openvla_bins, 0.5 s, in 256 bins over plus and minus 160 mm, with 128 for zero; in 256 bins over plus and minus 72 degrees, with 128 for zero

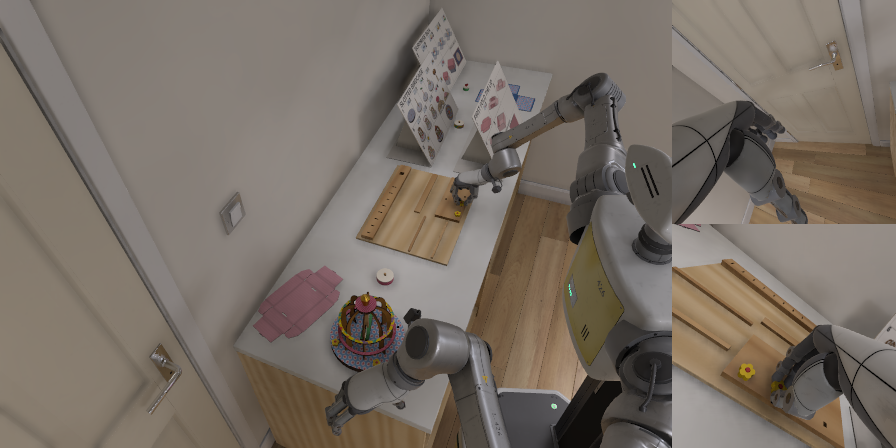R 452 -82 1776, 1 67 75, -91 -31 29, 9, tips 16 36 134, 26 61 135, 7 61 135, -11 46 60. L 58 338 909, 7 68 73, 97 -21 9, 104, tips 9 10 133, 25 -112 135, 6 -113 135, -11 -113 131. Base. Camera 1310, -7 -68 -73

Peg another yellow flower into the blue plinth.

103 136 106 127 127 128 0 128 128 128 128 128 128 128 128 128 128 128 128 128 128 128 128 128 128 255 128 128 128 128 128 128 128 128 128 128 128 128 128 128 128
